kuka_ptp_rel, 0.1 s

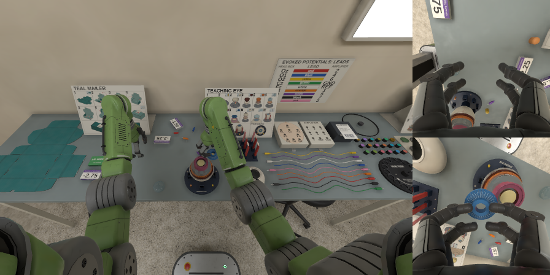R joints -21 10 53 54 110 159 18, 537 -23 183, 1 0 -100, -38 92 0, 25, tips 18 -21 130, 18 20 130, -18 15 128, -18 -15 128. L joints 14 7 70 29 129 136 -62, 564 318 170, 0 0 -100, 100 5 0, 62, tips 18 39 146, 18 -39 146, -18 -38 146, -18 39 146. Torso joints 810. Base. Head 0 50. Camera 112 1 792, 64 0 -77, 0 -100 0

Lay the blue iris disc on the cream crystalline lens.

R: PTP_REL {A1 -1.71, A2 0.50, A3 -1.29, A4 0.79, A5 -0.07, A6 0.08, A7 1.64}
R: GRIP(9.9)
L: PTP_REL {A1 -0.04, A2 0.06, A3 -0.05, A4 -0.03, A5 -0.01, A6 -0.01, A7 0.04}
L: GRIP(61.7)
